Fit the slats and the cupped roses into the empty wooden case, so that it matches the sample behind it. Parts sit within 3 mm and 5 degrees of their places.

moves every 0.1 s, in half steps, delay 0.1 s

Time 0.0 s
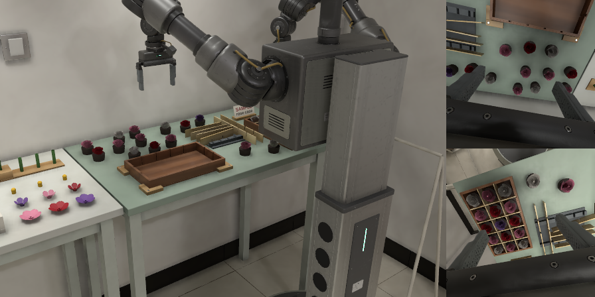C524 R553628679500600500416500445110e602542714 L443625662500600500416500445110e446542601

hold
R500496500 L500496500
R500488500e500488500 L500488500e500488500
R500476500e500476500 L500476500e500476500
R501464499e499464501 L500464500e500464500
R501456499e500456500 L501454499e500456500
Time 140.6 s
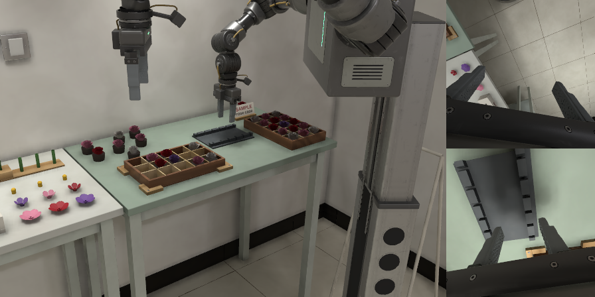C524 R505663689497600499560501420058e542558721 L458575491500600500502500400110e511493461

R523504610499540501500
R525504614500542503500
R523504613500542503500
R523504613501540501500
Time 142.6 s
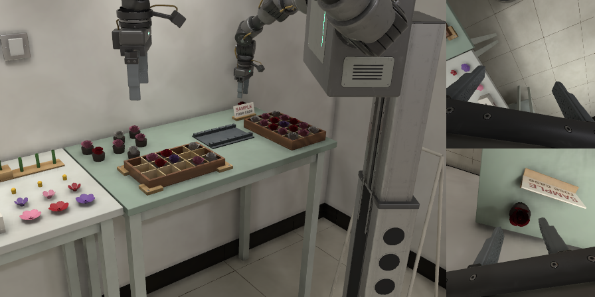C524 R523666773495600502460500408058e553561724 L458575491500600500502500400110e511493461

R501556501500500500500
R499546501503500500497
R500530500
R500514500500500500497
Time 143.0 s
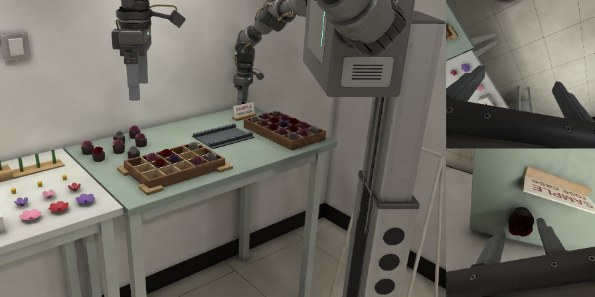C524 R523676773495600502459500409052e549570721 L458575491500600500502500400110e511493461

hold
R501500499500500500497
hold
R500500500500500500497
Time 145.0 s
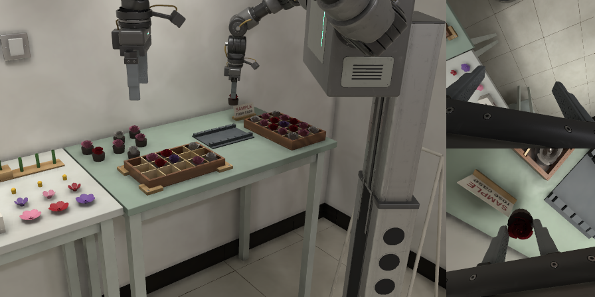C524 R511657738495600500498500400040e563550728 L458575491500600500502500400110e511493461

R464502377500460500500
R462502379499460499500e449508489
R460502379499462499500
R458500380499462499500
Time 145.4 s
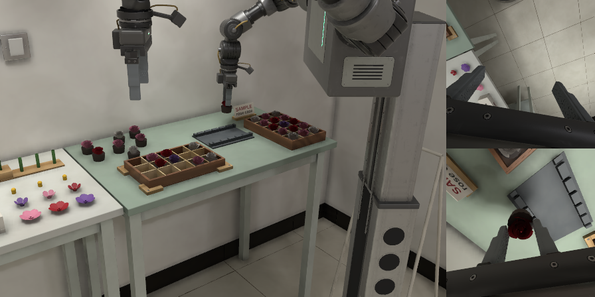C524 R503658715495600499524500403040e557552727 L458575491500600500502500400110e511493461

R462502379500462500500
R461502380500462500500
R464502380500460500500
R461502380499460499500e415518458
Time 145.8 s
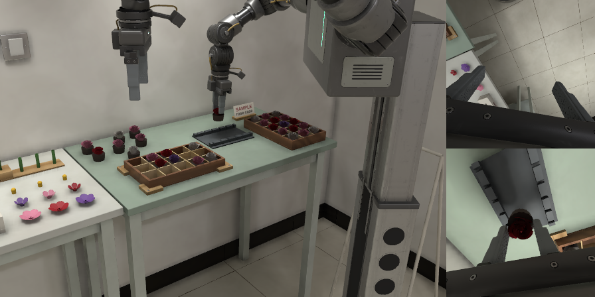C524 R495658692495600498548501412040e543555722 L458575491500600500502500400110e511493461

R462502381497462500500e412516450
R461500380500462500500e408514443
R462500379500462500500e408516434
R461500377500460500500e409516427
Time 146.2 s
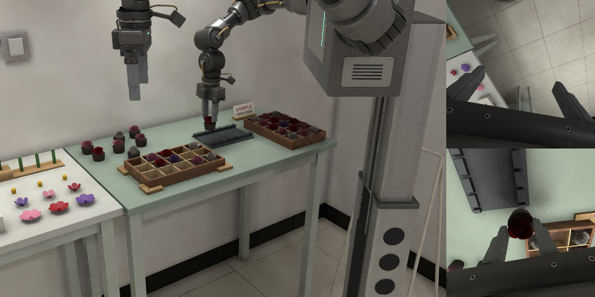C524 R488658669496600497569500428040e526558713 L458576491500600500502500400110e511493461

R462502379500460500500e413516420
R462502379500462500500e416512414
R461502380500462500500
R462500381500462500500
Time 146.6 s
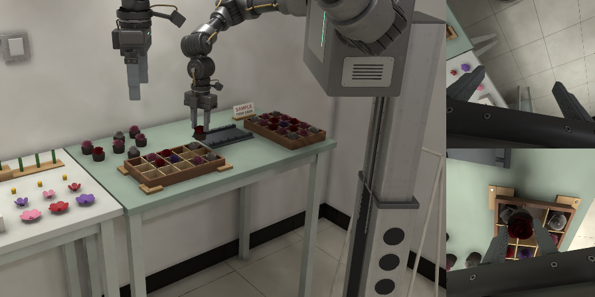C524 R480659645497600496586500448040e509561698 L458575491500600500502500400110e511493461

R461500380499460501500
R461500380499462501500
R465500390500464500500
R471500407500470500500
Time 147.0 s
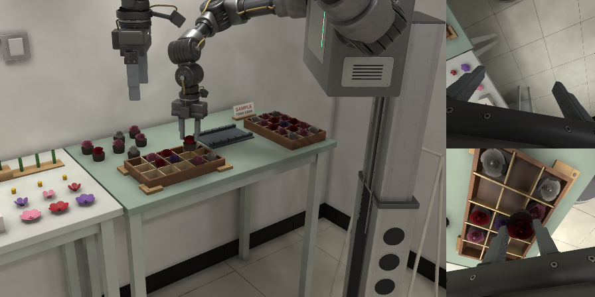C524 R472659622498600495596500472040e495564679 L458575491500600500502500400110e511493461

R481500436500480500500
R490500468
R499500493
hold
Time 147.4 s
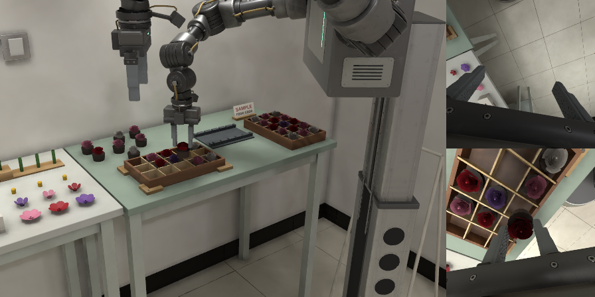C524 R468659611499600495599500484040e490564666 L458576491500600500502500400110e511493461

hold
hold
hold
R500524500500498500500e500508494
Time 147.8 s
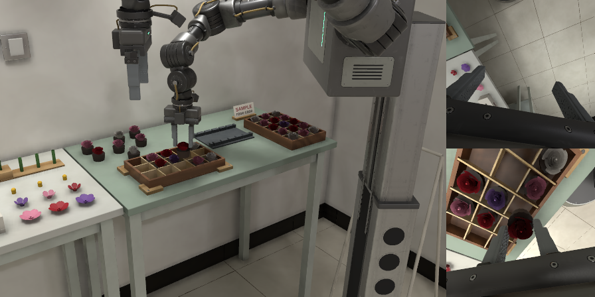C524 R469659611499600495599500484040e490564666 L458575491500600500502500400110e511493461

R499546501
R501564501
R499564501
R501558501
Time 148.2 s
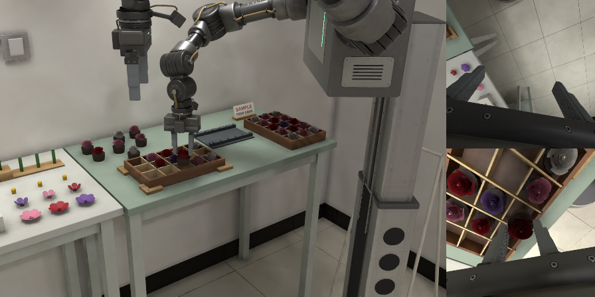C524 R469668611499600495599500485040e490568664 L458575491500600500502500400110e511493461

R499542499
R499524499
R500512500500500500508
hold
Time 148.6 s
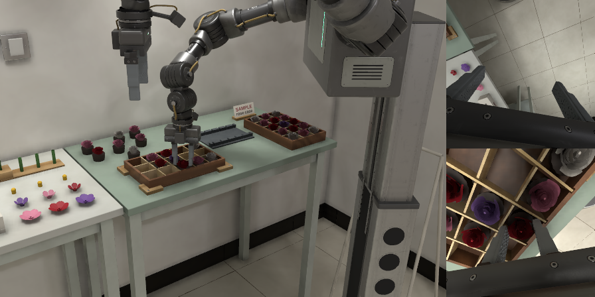C524 R468675611499600495599500485040e491574662 L458575491500600500502500400110e511493461

hold
hold
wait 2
R500478500
R500454500
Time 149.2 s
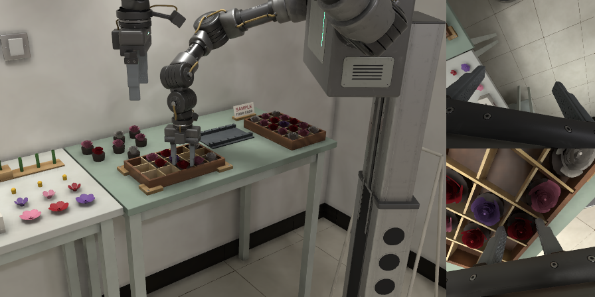C524 R468675611499600495599500485048e491574662 L458575491500600500502500400110e511493461

R500432500
R503428500e490452516
R501434499e492456511
R500450500e493464507
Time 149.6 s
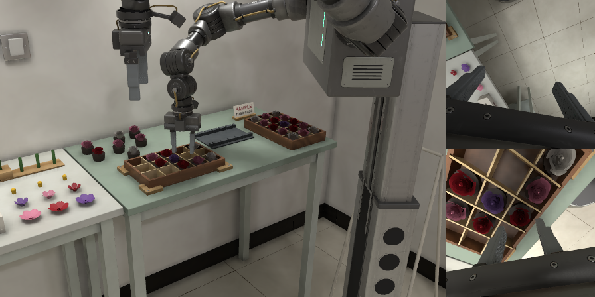C524 R469663611499600495599500485048e490568665 L458575491500600500502500400110e511493461

R500472500
hold
hold
hold
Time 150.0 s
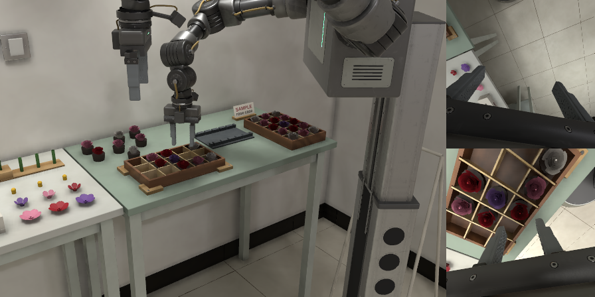C524 R469658611499600495599500485048e489563666 L458575491500600500502500400110e511493461

hold
B504500505
B514500517
B529501535
R491502494 L491506494 B542502552
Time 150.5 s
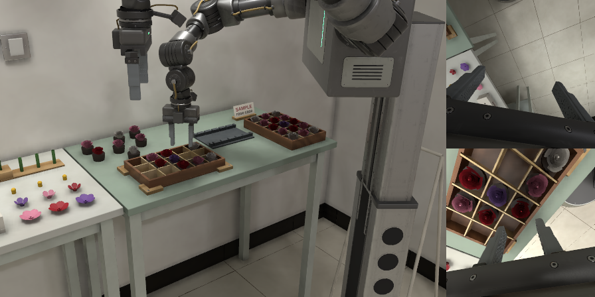C524 R467658609499600495599500487048e485563664 L458575489500600500504500400110e511493459

B552503563
R490504490 L489508489 B556503566
B555503564
B547503557
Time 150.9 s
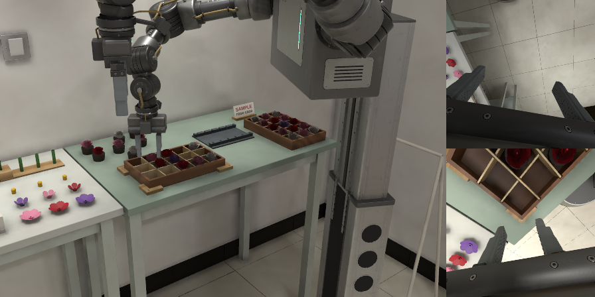C524 R441658584500600495600500503048e451563642 L452576465500600500520500402110e511493444

B535502544
B521501525
R507496507
R506498511 L504494513
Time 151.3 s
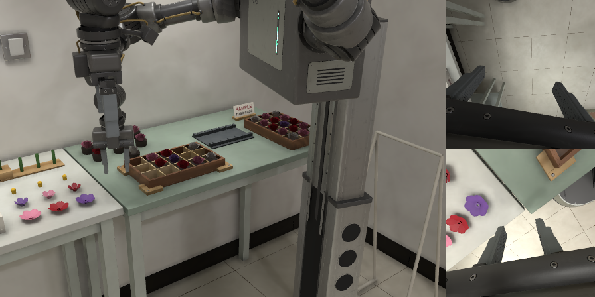C524 R425658563502600495599499516048e427563621 L452576445500600500533500405110e512493433

hold
hold
hold
hold
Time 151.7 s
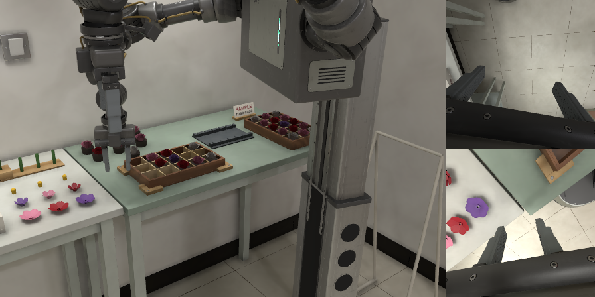C524 R425658564501600495599500516048e428563622 L452575447500600500533500405110e512493434

R482504530500504500510
R467504568500506500500
R450508602501510501500
R444510608503510500500 L500496508
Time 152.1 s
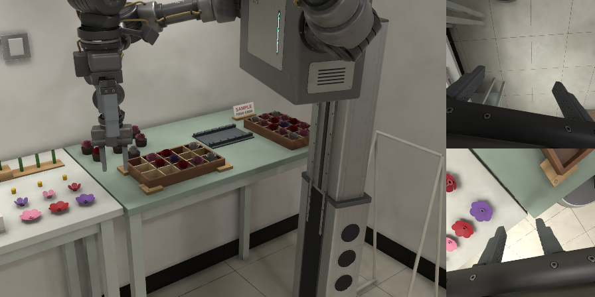C524 R422659569501600495599500514055e428563627 L452576445500600500533500406110e512493433

R440512612503512500500
R440510609501512499500e513488575
R440510609503512500500e515488568
R440508609503510500500e515490556
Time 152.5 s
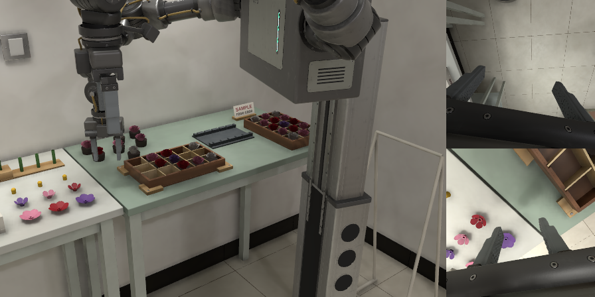C524 R411661590501600496600499507058e430562642 L452575446500600500533500406110e512493434

R440510612501510501500e515494551
R441510614501512501500
R441510614501512501500 L500500503
R441510611503512500500
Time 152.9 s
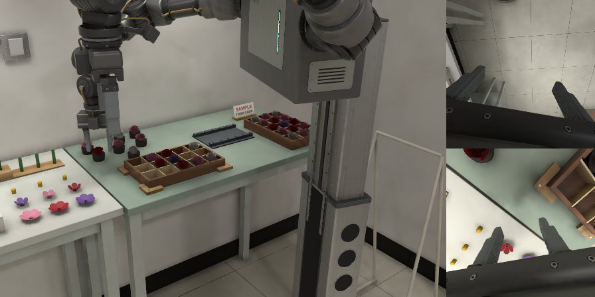C524 R401662609501600497600499501058e433560652 L452575446500600500533500406110e512493434

R440510612503512500500
R441510608503512500500
R440510609501510501500
R441510605501510501500
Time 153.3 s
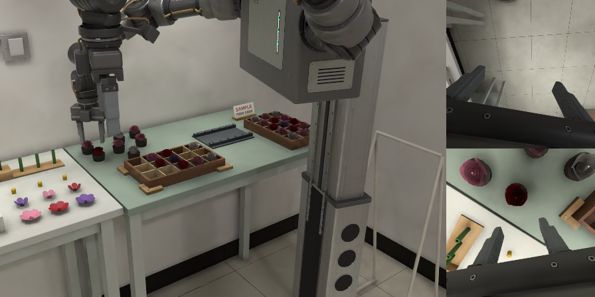C524 R388665634501600499600499491058e435562656 L452575446500600500533500406110e512493434

R448508592501510501500
R460506575504508501500
R475504543
R487500516
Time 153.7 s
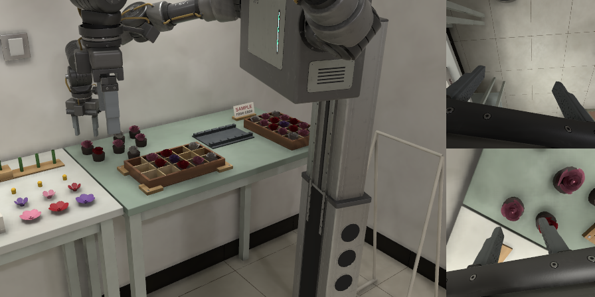C524 R379666653501600499599499485058e433567648 L452575446500600500533500406110e512493434

hold
hold
hold
hold
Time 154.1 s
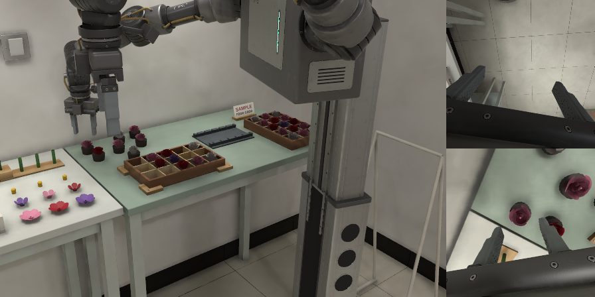C524 R377666654500600501599500485058e433569645 L452575446500600500533500406110e512493434

hold
R500500500
R501500501
hold
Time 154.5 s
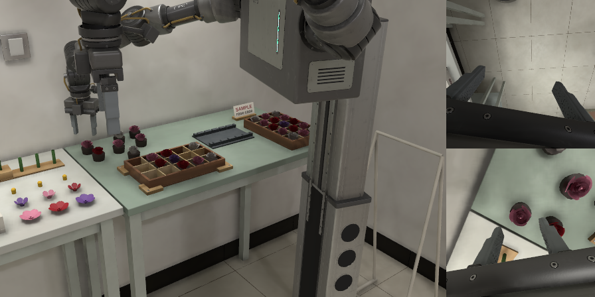C524 R377666655500600501599500485058e433569645 L452575446500600500533500406110e512493434

hold
hold
hold
R501524504500502500497e501520484
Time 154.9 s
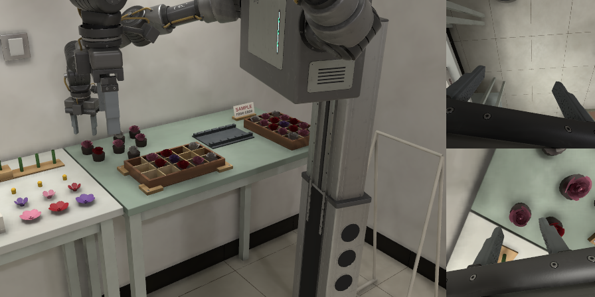C524 R377667655500600501599500485058e433569645 L452575446500600500533500406110e512493434

R501544507e505546463
R501554504500500500500e510564450
R497546500500498500497
R499530499
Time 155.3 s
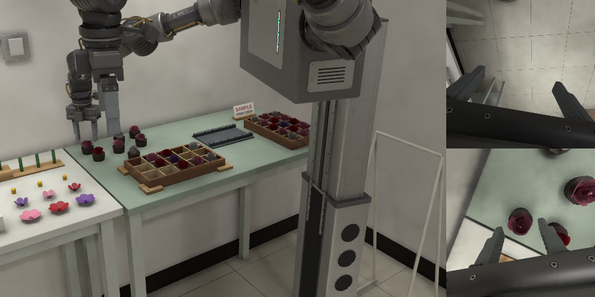C524 R377674656500600500599500484052e434576640 L452575446500600500533500406110e512493434

R500514500500500500497
hold
R500500500499500501497
hold
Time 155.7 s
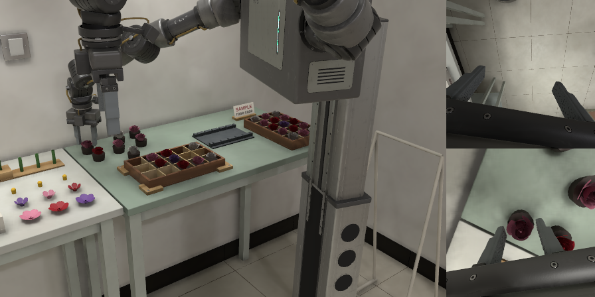C524 R377677655501600500599499485046e435581636 L452575446500600500533500406110e512493434

R500500500500500500497
hold
R500500500500500500497
hold
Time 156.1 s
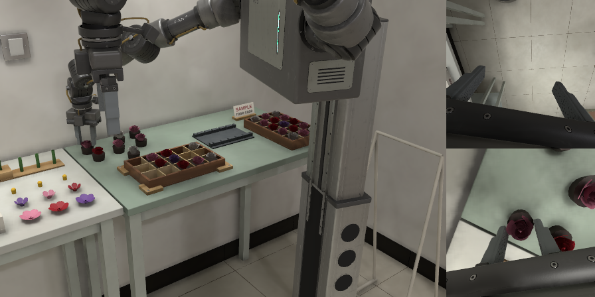C524 R377677655500600500599500485041e435581636 L452575446500600500533500406110e512493434

R501498501501500501497
R501482501
R500450500
R511424500499502499500
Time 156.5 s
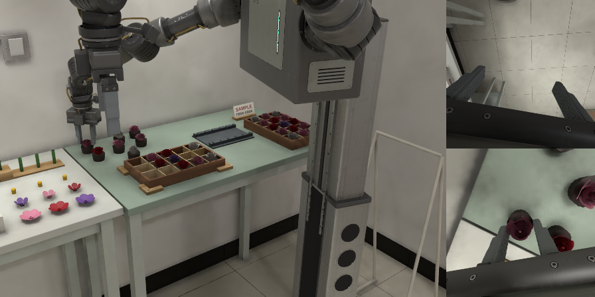C524 R377675656500600501599500485041e435580637 L452575446500600500533500406110e512493434

R525414497
R540416497 L501498501
R565438491500498500500
R593466485
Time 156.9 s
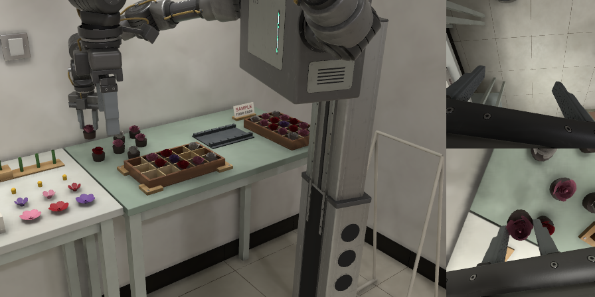C524 R382660655500600500599500484041e436565656 L452575446500600500533500406110e512493434

R614488481
R620498481
R624502482
R626506484
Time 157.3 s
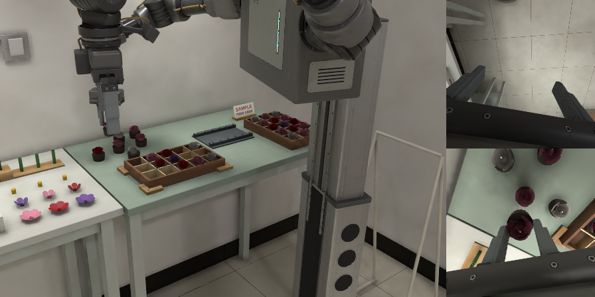C524 R403657651499600501599501485041e448560678 L452575446500600500533500406110e512493434

R629506484
R627506482
R626504481
R624504479
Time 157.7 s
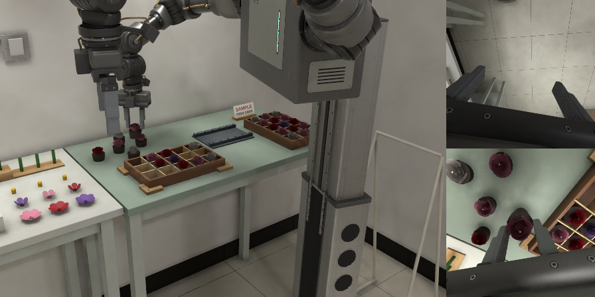C524 R427657648499600501599501485041e459559689 L452575446500600500533500406110e512493434

R623504481
R623504481 L501500499
R621504482
R621504482e516504510
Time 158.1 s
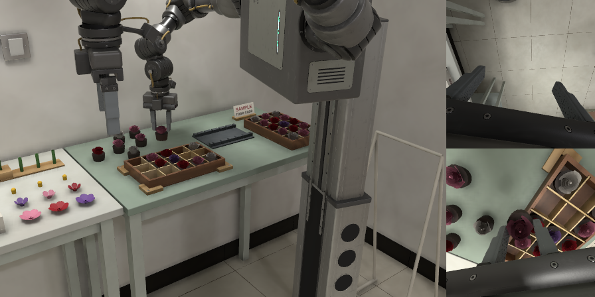C524 R450658644499600500599501484041e466559695 L452575446500600500533500406110e512493434

R621504482 L500500500
R621502482
R609502484
R586500487
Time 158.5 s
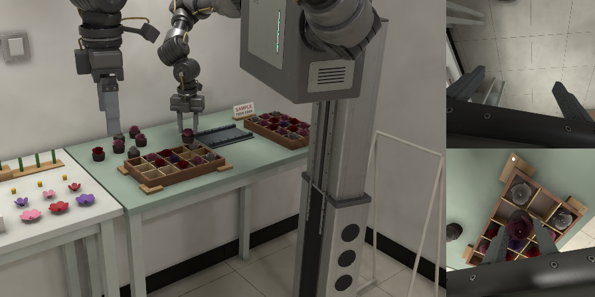C524 R474659640500600500599500484041e468561696 L452575446500600500533500406110e512493434

R552500493
R523500497
L499500501
hold
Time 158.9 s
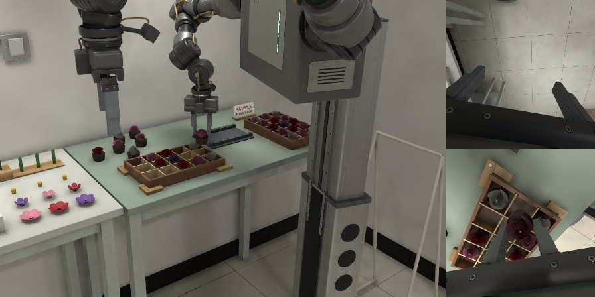C524 R483659639500600500599500484041e468565695 L452575446500600500533500406110e512493434

hold
R503524500
R503548500 L501500499
R503564500 L501500499
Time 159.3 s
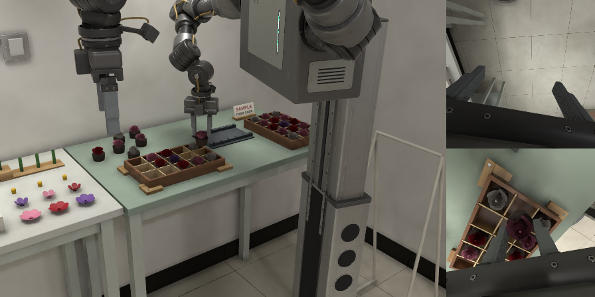C524 R483662639500600500599500484041e468566695 L452575446500600500533500406110e512493434

R500564500
R500554500
R500542500
R500524500
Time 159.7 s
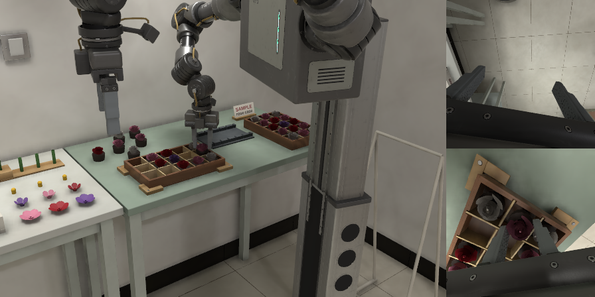C524 R483673639500600500599500484041e470572694 L452575446500600500533500406110e512493434

R500512500499500501508
hold
hold
hold
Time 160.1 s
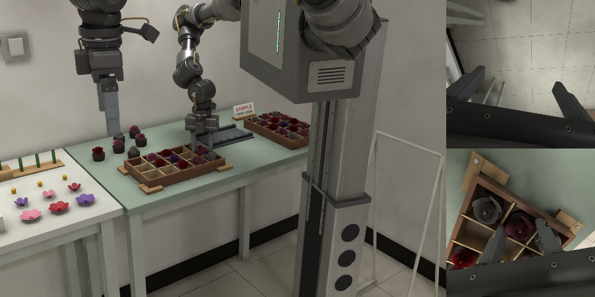C524 R483676639500600500599500484049e471573694 L452575446500600500533500406110e512493434

R501500499
hold
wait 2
R499468501
R493438501500500500510
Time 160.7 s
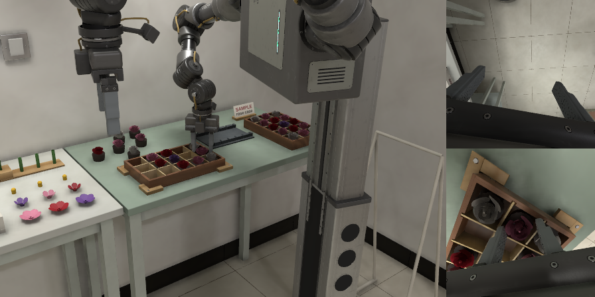C524 R483676639500600500599500484049e471573694 L452575446500600500533500406110e512493434

R466422500
R438434500e479454502
R409462501e475462495
R393488504 L497500500
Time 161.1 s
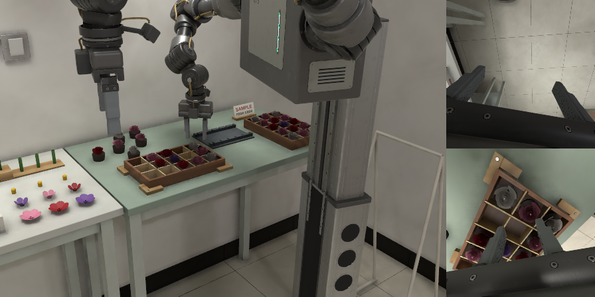C524 R476662639499600499599500485049e469566695 L452575446500600500533500406110e512493434

R384504504
R384508504
R387508501
R388506499
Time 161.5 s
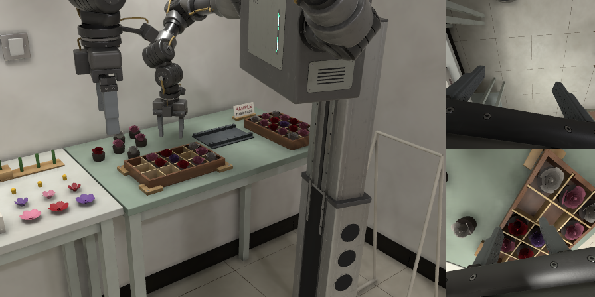C524 R454663640500600499599500484059e464562693 L452575446500600500533500406110e512493434

R384506498 L503500497
R385506499
R383508499
R385508502e456504454
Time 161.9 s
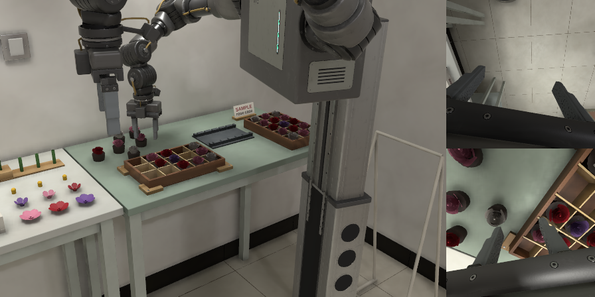C524 R431664640500600499599500484059e458564687 L452575446500600500533500406110e512493433

R385506502
R388506502
R388506502 L500500500
R390506501
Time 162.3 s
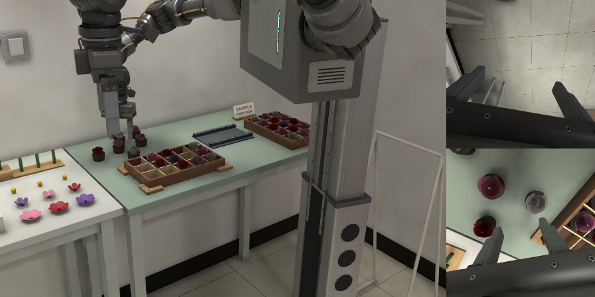C524 R409665641500600499599500485059e449565678 L452575446500600500533500406110e512493434

R404506501 L500500500
R424504501
R458502500
hold
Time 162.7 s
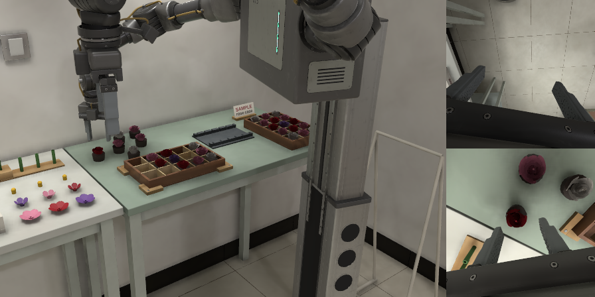C524 R392666641500600499599500485059e441567665 L452575446500600500533500406110e512493434

R500500503
hold
hold
R499524499500500500497
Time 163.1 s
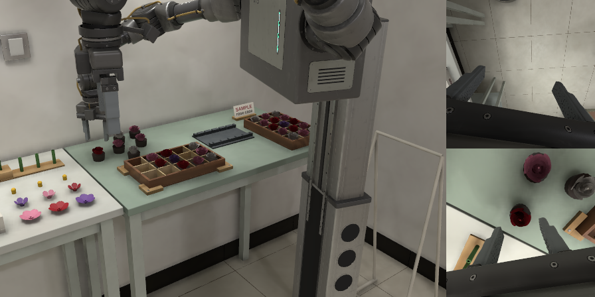C524 R391666641500600500599500484059e440567663 L452575446500600500533500406110e512493434

R497546500
R500556500
R500546503500500500497
R503530503
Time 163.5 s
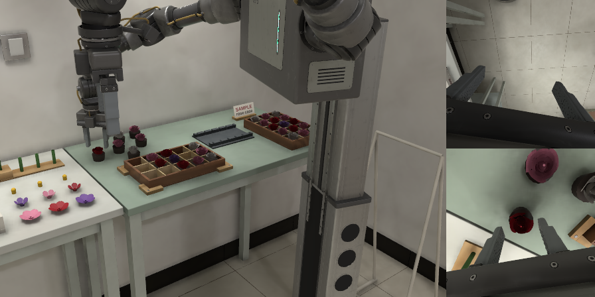C524 R391674641500600500599500485053e439572659 L452575446500600500533500406110e512493434

R501512501500500500497
R500502500 L501500501
R500500500500500500497
L500500500
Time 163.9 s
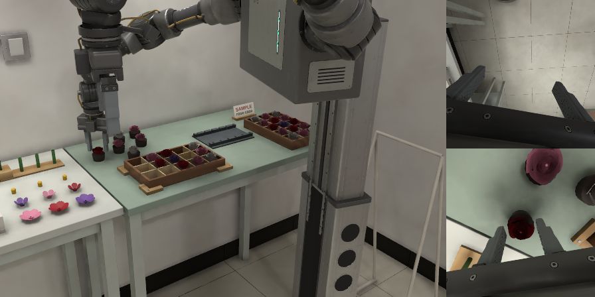C524 R391677641500600499599500485047e439574657 L452575446500600500533500406110e512493434

R501500499500500500497
hold
R500500500500500500497
hold
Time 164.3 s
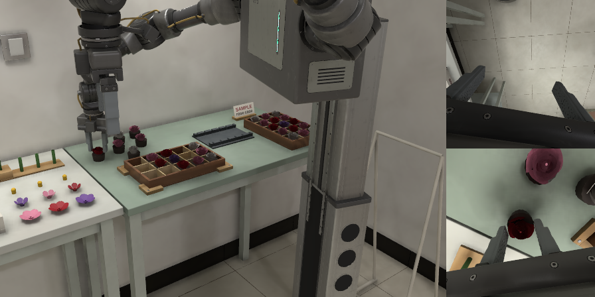C524 R391677641500600499599500485041e439574657 L452575446500600500533500406110e512493434

R500500500500500500497
R500480500
R500448500
R508416500e505444547
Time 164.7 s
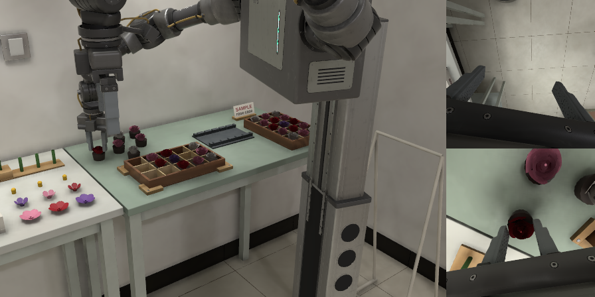C524 R391675641500600499599500485040e439574658 L452575446500600500533500406110e512493434

R528402497e515436562
R559416494
R589448489
R610480488
